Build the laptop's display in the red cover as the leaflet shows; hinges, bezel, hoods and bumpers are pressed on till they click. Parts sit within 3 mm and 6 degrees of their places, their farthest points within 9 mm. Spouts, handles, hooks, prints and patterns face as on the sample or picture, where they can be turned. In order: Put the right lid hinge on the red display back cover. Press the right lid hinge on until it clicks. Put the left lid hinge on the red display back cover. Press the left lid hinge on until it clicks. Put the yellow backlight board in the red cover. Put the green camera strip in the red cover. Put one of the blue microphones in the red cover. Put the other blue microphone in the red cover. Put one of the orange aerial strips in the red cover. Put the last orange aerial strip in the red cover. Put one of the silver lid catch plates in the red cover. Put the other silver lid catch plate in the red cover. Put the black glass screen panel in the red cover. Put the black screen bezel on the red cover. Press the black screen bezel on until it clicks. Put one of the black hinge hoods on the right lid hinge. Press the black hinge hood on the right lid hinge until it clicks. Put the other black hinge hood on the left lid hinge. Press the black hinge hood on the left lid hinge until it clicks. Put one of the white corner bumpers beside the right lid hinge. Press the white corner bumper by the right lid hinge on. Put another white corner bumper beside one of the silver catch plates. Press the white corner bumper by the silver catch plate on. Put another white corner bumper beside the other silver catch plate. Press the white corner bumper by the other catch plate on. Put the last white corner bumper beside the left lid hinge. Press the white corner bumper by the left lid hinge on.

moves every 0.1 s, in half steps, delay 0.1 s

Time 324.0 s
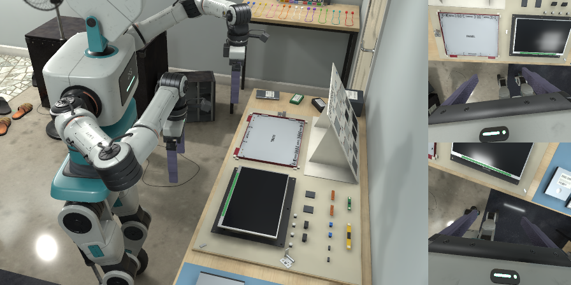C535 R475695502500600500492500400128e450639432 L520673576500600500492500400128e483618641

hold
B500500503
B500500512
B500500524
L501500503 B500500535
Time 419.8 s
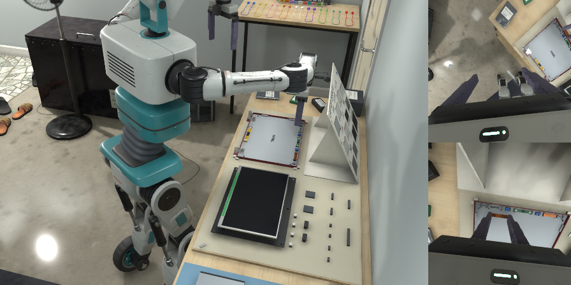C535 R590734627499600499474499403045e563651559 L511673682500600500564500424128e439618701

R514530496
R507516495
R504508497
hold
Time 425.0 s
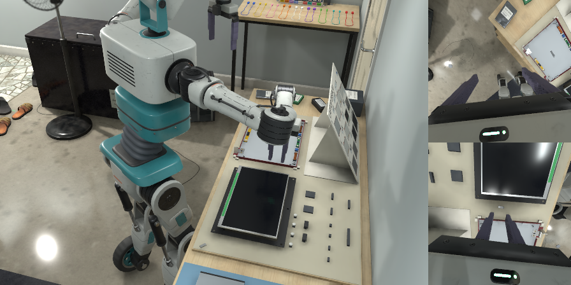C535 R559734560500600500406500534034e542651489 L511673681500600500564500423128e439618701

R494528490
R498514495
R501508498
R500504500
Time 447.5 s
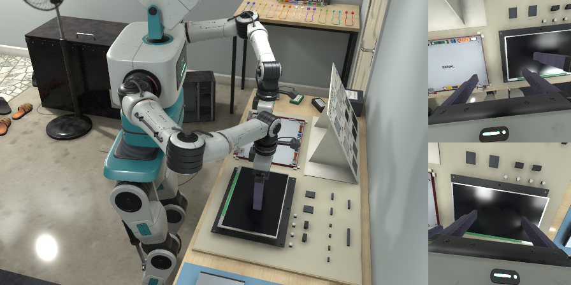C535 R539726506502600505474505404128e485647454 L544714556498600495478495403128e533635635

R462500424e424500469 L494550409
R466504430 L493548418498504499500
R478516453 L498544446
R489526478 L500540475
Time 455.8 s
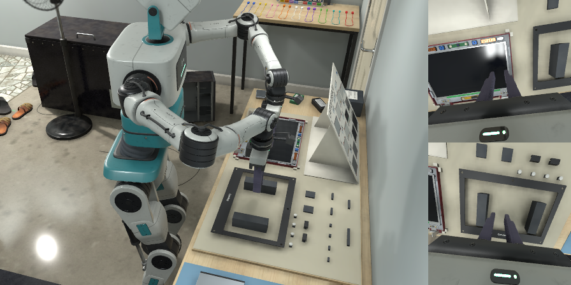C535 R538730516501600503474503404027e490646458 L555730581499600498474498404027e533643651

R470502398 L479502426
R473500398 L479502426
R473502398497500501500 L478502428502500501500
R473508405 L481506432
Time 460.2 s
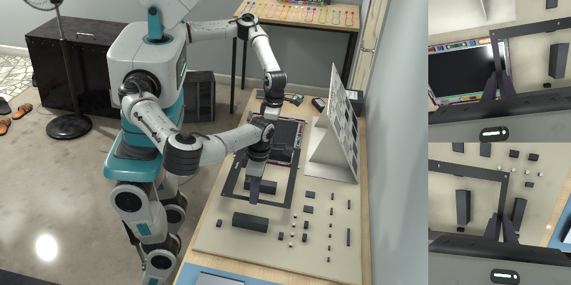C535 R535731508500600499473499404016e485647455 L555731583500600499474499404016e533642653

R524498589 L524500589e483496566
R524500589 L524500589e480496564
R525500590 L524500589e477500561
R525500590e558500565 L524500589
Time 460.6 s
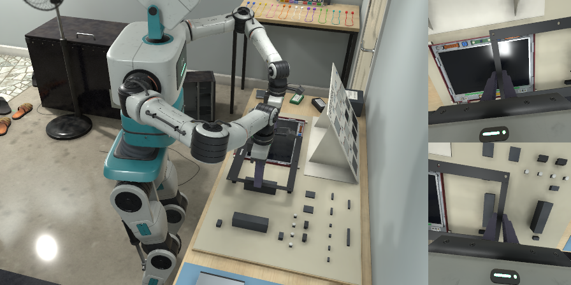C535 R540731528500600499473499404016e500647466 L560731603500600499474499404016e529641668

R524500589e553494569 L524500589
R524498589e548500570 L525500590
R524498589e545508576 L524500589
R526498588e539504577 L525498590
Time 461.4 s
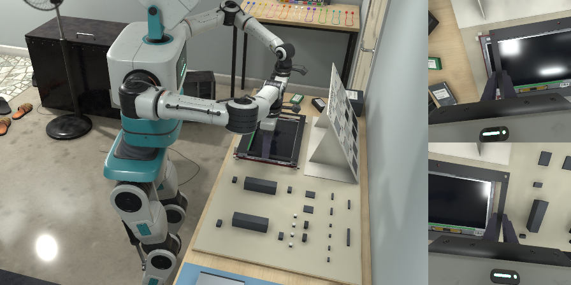C535 R550732567499600499473499404016e520649501 L571731643500600499474499404016e516643691

R504540521 L504540521
R501536507 L501536507
R500524500 L499524502
R500514500 L500514500
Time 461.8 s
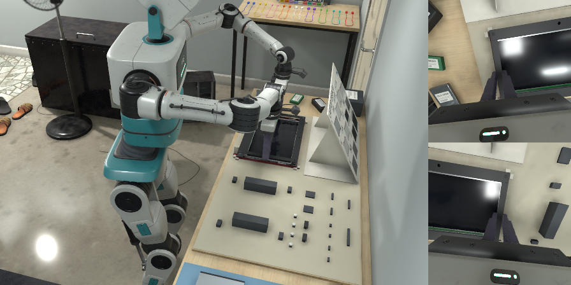C535 R551739573500600500473500404016e522654507 L572739649500600499474499404016e515647692

L500506500
R500502500
hold
hold
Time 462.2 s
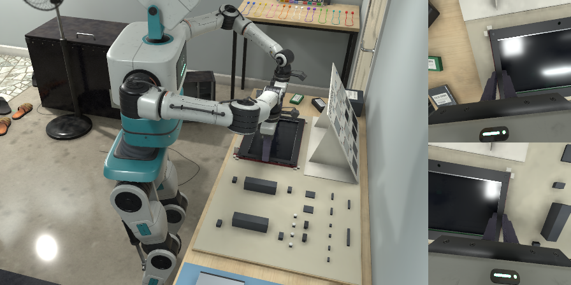C535 R551741573500600500474500404016e522655507 L572741649500600499474499403016e516647692

R498502499 L500504500
R498506499 L497506501
R499506502 L499506502
R500504500 L500506500
hold
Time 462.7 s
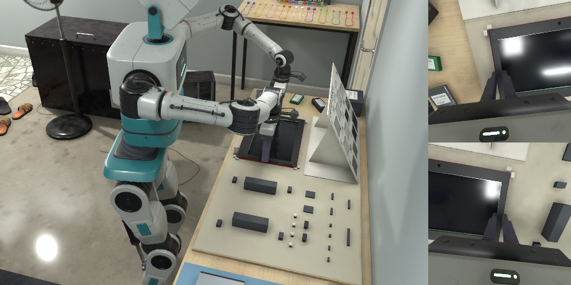C535 R551742574500600500474500404016e522655507 L572742649500600500474500403016e516648692

R500502500
L500500500
hold
hold
R500502500500500500510 L500500500500500500504
R500502500500500500504
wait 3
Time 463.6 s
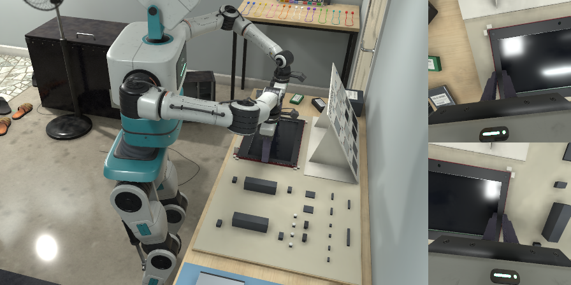C535 R551742574500600500474500404022e522655507 L572742649500600500474500403016e516648692

hold
R500500500 L500498500
R500494500 L500494500
R501490503 L499490497
R502492505 L498492495
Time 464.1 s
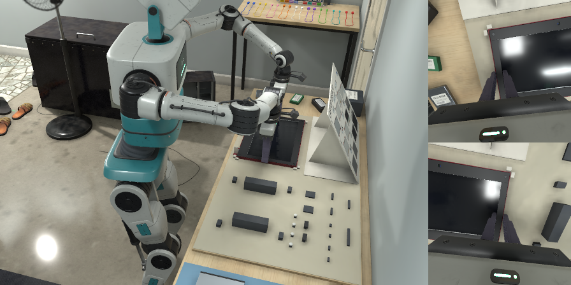C535 R551742574500600500474500404020e522655507 L572742649500600500474500403020e516648692

R502496505 L498496495
hold
hold
R502500501500500500480 L500500500500500500480
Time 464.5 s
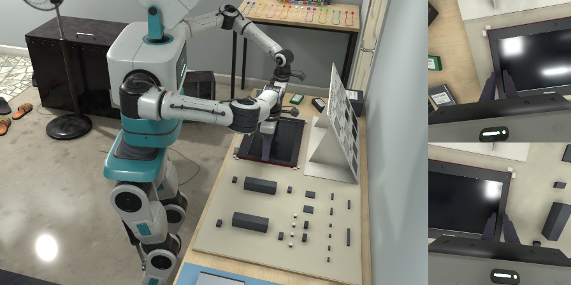C535 R551741574500600500474500404020e522655508 L571741648500600500474500403020e516647692

hold
hold
hold
hold
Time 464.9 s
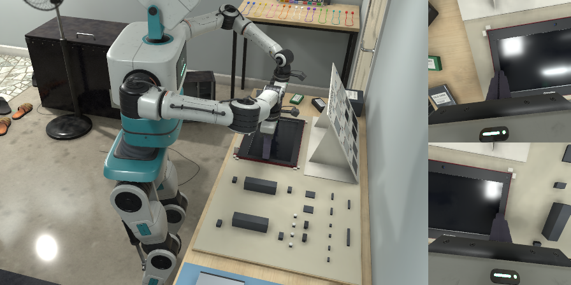C535 R551741575500600500474500404000e522655508 L571741648500600500474500403000e516647692

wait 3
R500506500 L500506500
R500512500 L500512500
R500514500 L500514500
R498514499 L500514500
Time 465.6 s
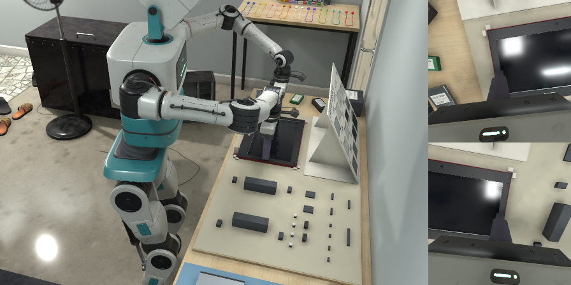C535 R551742575500600500474500404000e522655508 L571742648500600500474500403000e516648692

R498520499 L500518500
R498524499 L500524500
R498524499
hold
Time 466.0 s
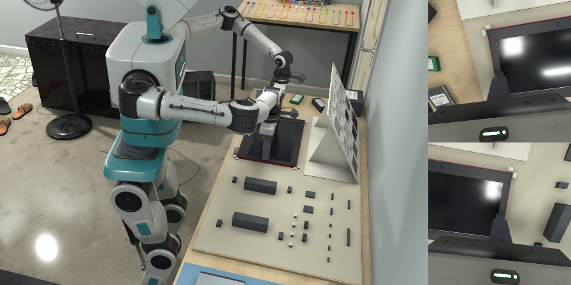C535 R551743575501600500473500404000e522656509 L571743648500600500474500403000e516648691

hold
R498506499 L500504500
R499486497 L500484500
R501452494500502500500 L500448500
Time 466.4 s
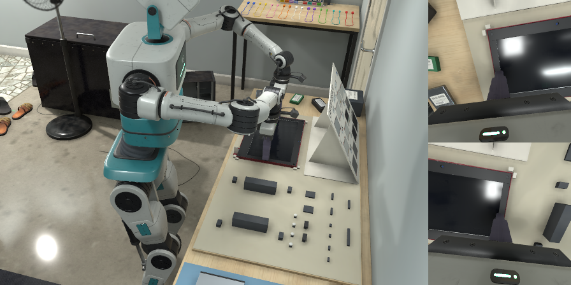C535 R551742575500600500474500404000e522656508 L571742648500600500474500403000e516648691

R502426485500508500527 L497418501501500498540
R506446460500520500500 L493436508501500498540
R513480436500530500500 L492468514500500500540e486478513
R516498422500534500500 L491484516499500502540e486484513
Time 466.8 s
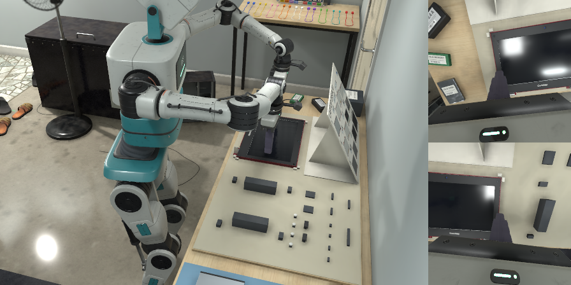C535 R553731568500600500463500407000e521650503 L570729649501600500474500403006e513644694

R516500422500536500500 L490486513499500502540e490494510
R515500424500536500500 L491488516500500500540
R515500424499536502500 L493488517500500500540
R516500422499536502500 L491488516502500501540
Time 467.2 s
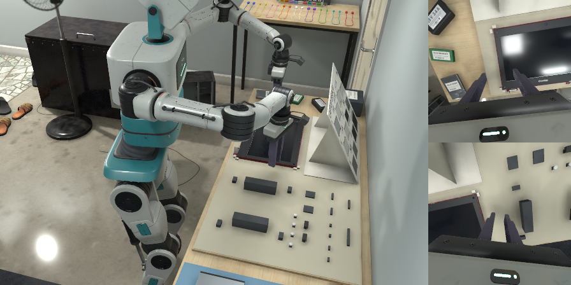C535 R556731551500600500439500420027e517649490 L569726653500600499474500403088e510641697

R516500422500536500500 L491488516502500501531
R515500424500536500500 L491488516
R515500424500536500500 L489488515
R515502424500536500500 L489488515
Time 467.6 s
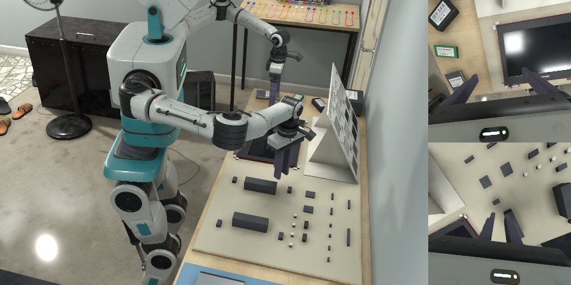C535 R560731534500600500420500441027e511649480 L567723656500600500474500403128e508641700

R515502424498536499500e478494469 L491488516e492498507
R515500424498536499500e477492471 L491488516
R517498425500536500500 L490488517
R515500424500536500500 L491488516
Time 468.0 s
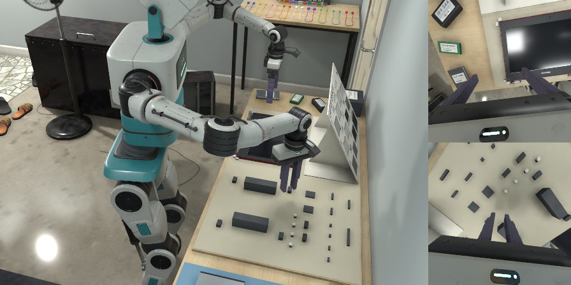C535 R564731517500600500406500465027e506648472 L564720660500600500474500403128e504640702

R516502422499536502500 L491488516
R516502422500536500500 L491486516
R515500424498534499500 L491488516
R515500424498534499500 L489488515
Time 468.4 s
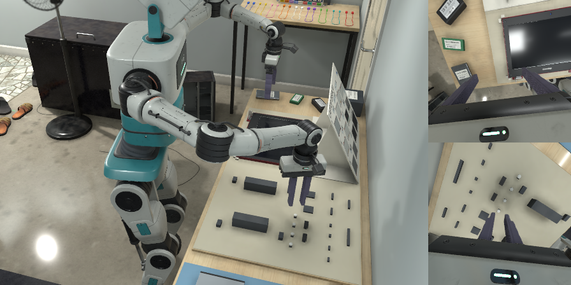C535 R567731499500600501400500493027e501649468 L562717663500600500474500403128e501639705

R515500424500536500500 L491488516
R514506425500534500500 L492488514
R511512431498530499500 L493488512
R508520449498520499500 L495492509
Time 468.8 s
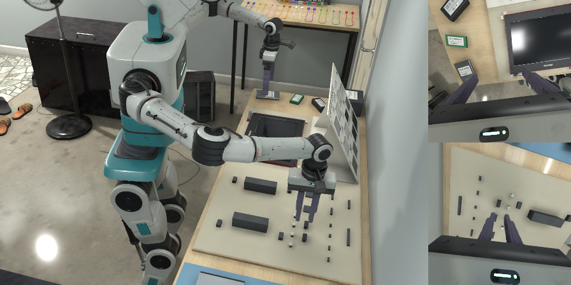C535 R571732483500600500402500519027e499650465 L560715666500600500474500403128e498639707

R503526470498510499500 L497498505
R501522487 L499500502
R499514493500502500500
R499508497
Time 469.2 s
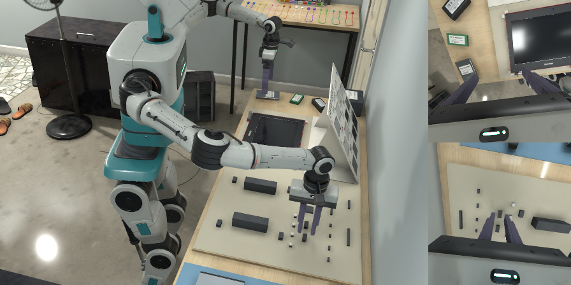C535 R571736477500600500403500526027e499652465 L560714667500600500474500403128e497639708

R500504500
hold
hold
R499512502
R500522504
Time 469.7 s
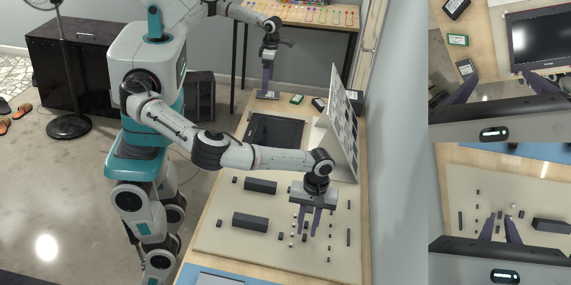C535 R571737476500600500404500527027e499653465 L560714667500600500474500403128e497639707

R500524504
R499518502
R500510500
hold
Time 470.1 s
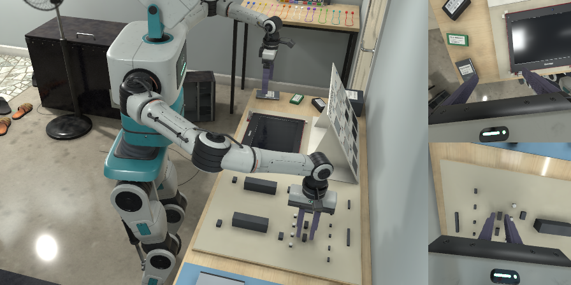C535 R571742477500600500404500526027e499655466 L560714667500600500474500403128e497639707

hold
R500500500500500500482
hold
hold
hold
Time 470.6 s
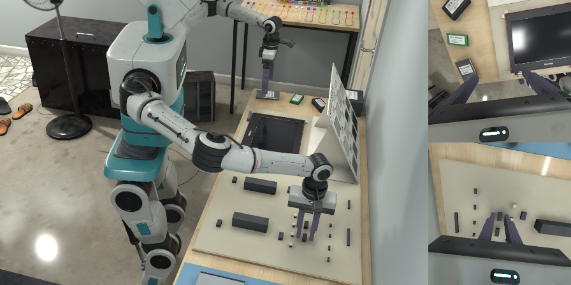C535 R571742477500600500404500526025e499655466 L560714667500600500474500403128e497639707

hold
hold
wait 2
R500482500
R498462503
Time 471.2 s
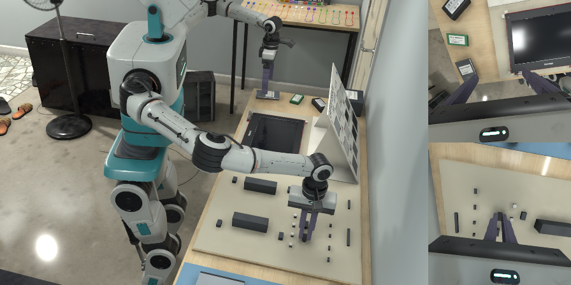C535 R571742477500600500404500526012e499655466 L560714667500600500474500403128e497639707

R490448522
R483448548e491466491 Le501500498
R472466574
R464488592
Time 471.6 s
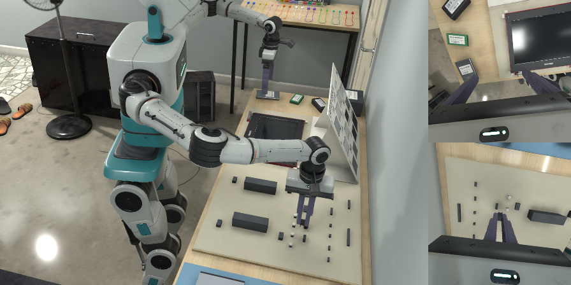C535 R568731484501600500404501527012e498650464 L560714667500600500474500403128e497639707

R460500599
R462502600
R462500600
R463500599
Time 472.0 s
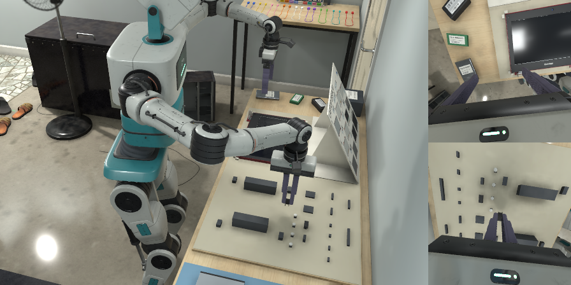C535 R560731506500600500404500527012e498648465 L560714667500600500474500403128e497639707

R463500599
R462502600e532494534
R462500600
R463500599
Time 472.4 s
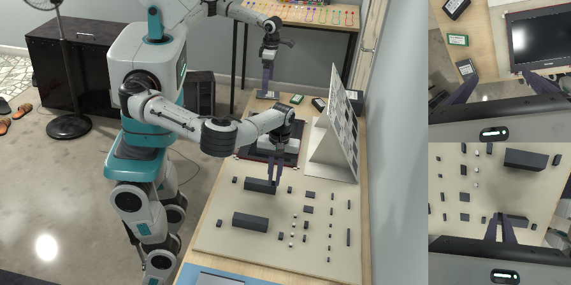C535 R551731528500600500404500526012e504647470 L560714667500600500474500403128e497639707

R463502599
R462500600
R462500600
R463500599
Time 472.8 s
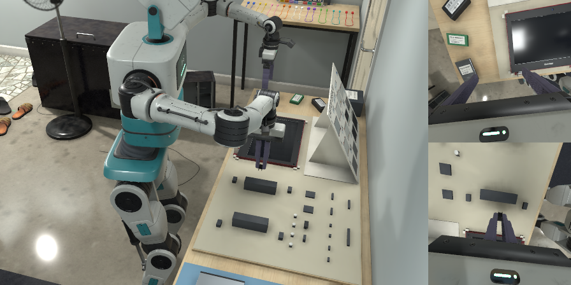C535 R542731550500600500404500527012e512647482 L560714667500600500474500403128e497639707

R463500599e534500574
R463500599e531498579 Le500502500
R463500599
R463502599
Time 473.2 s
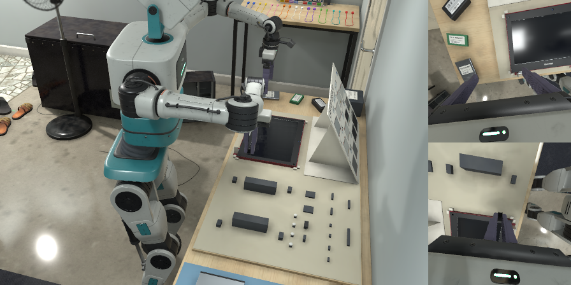C535 R534731572500600499404500527012e520647498 L560714667500600500474500403128e497639707

R463508591
R466520577
R478530543
R490534510
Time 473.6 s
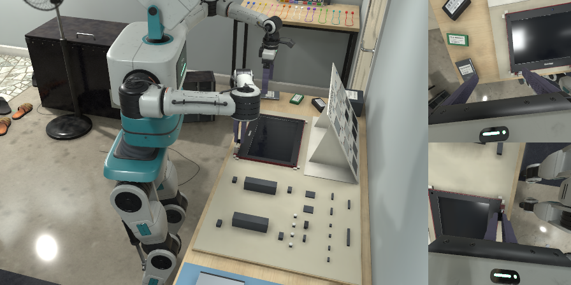C535 R526734591500600499404500526012e523650516 L560714667500600500474500403128e497639707

R496526495
R499514493
R500508496
hold
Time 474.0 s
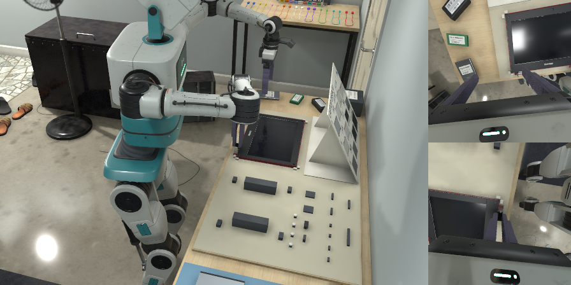C535 R525739590500600500404500527012e523653517 L560714667500600500474500403128e497639707

hold
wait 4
R497508501
R497514501
R498512499
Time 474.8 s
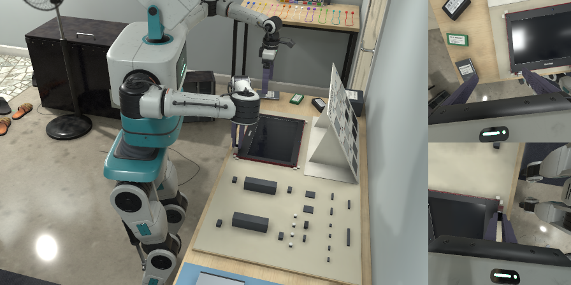C535 R525740590500600500404500526012e523654517 L560714667500600500474500403128e497639707

R501508498
R500508500
R500506500
R500504500
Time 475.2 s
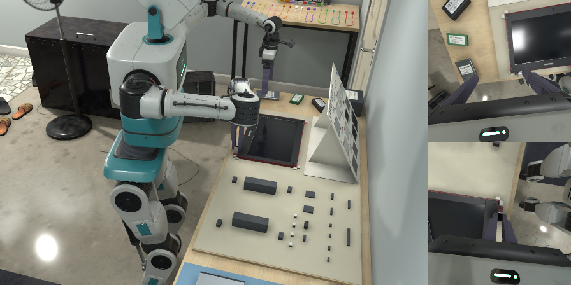C535 R525742590500600500404500526012e523655517 L560714667500600500474500403128e497639707

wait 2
R500502500500500500510
R500502500500500500503
R500500500
R500494500
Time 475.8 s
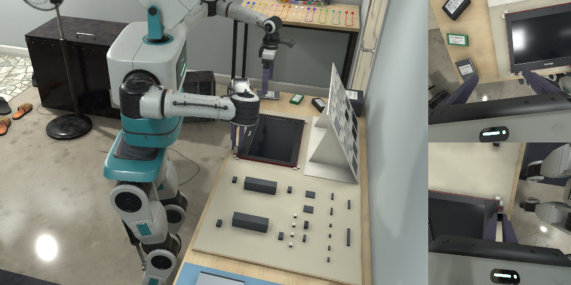C535 R525742590500600500404500526022e523655518 L560714667500600500474500403128e497639707

R500488500
R500488500
R500492500
R500496500
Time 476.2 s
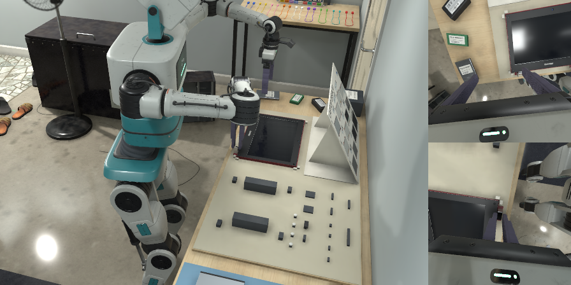C535 R525740590500600500404500526015e523654517 L560714667500600500474500403128e497639707

hold
R500500500500500500485
hold
hold
hold
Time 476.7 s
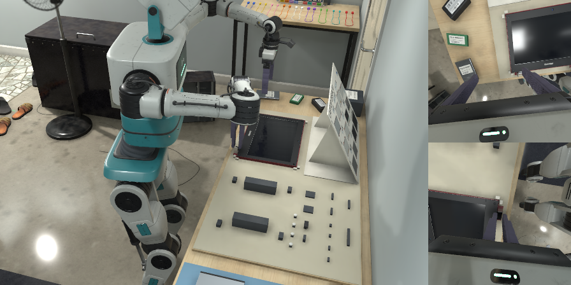C535 R525740590500600500404500526005e523654517 L560714667500600500474500403128e497639707

hold
hold
R500506500
R500514500
R500518500
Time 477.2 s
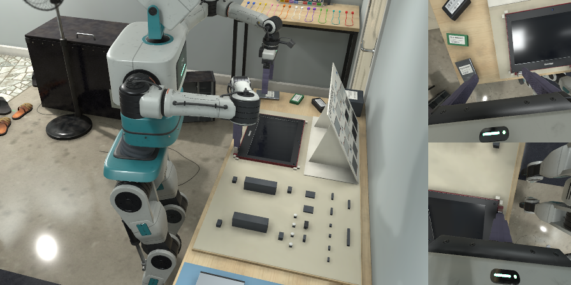C535 R525741590500600500404500526000e523654517 L560714667500600500474500403128e497639707

R500518500
R500524500
R500530500
hold
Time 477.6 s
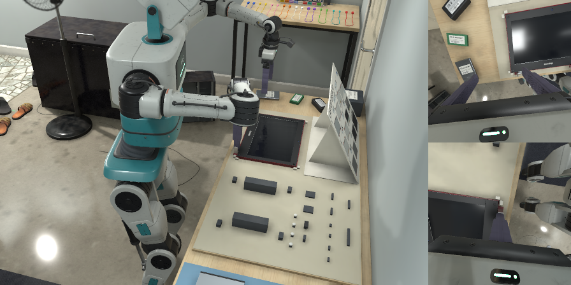C535 R525742590501600500404501526000e523655518 L559714667500600500474500403128e497639707

R498530499
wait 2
R500512500
R501490498
R504456493
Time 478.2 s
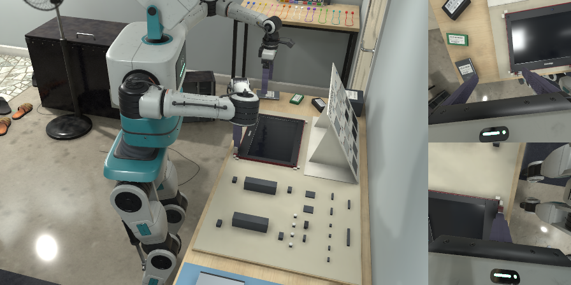C535 R525742590500600500404500526000e523655518 L560714667500600500474500403128e497640707

R508428482500500500527
R523446451
R540480420
R548496406
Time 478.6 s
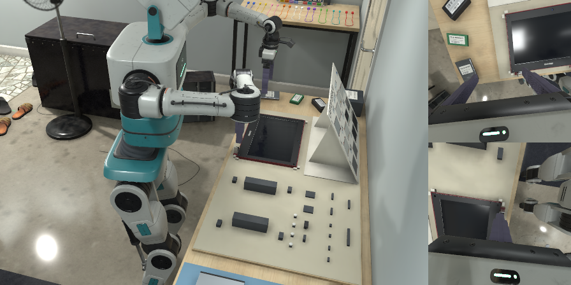C535 R528731585500600500404500526000e522649511 L560714667500600500474500403128e497639707

R548500403
R547500405e475492426
R547500405e473490434
R549502404
